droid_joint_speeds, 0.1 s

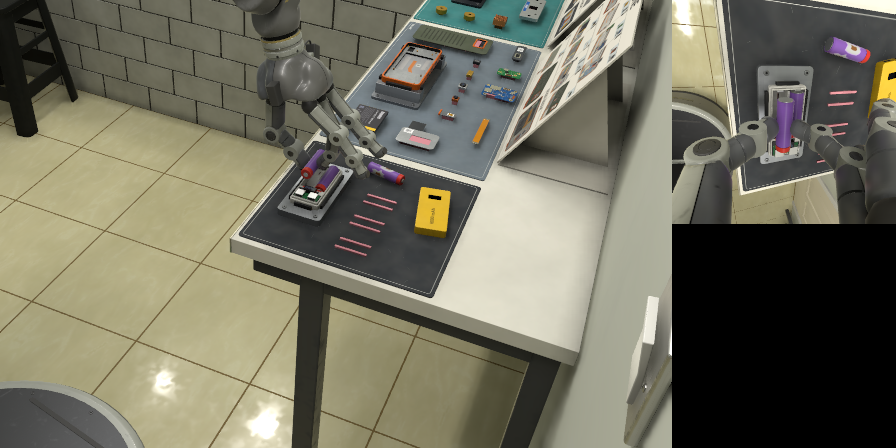R joints -29 99 -80 107 80 77 -23, 537 -308 61, 5 -29 -96, 18 -94 30, 11, tips 0 -18 175, 30 102 174, 0 16 177, -30 95 176. Torso joints 864. Camera -306 -854 751, 67 39 -63, 55 -83 7

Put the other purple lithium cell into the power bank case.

[-0.02, 0.02, 0.00, -0.01, -0.02, -0.01, 0.01, 1.00, 0.000, 0.000, 0.000, 0.000, 0.000, 0.000, 0.000, 0.000, 0.000, 0.000, 0.000, 0.000, 0.000]
